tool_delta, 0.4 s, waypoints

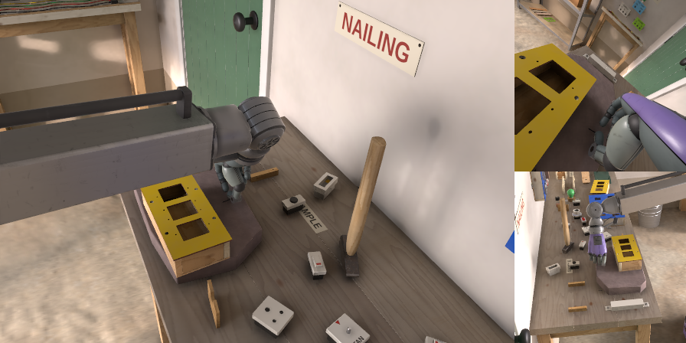R -35 553 624, 5 99 -12, -42 14 90, 0, tips 18 35 104, 19 60 104, 6 36 87, -9 31 79, -18 32 70. Base. Camera 601, 2 62 79, 100 -3 0

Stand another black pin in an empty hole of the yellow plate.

R499500503500501500500i500500500m500500500r500500499l500500501 B500500500
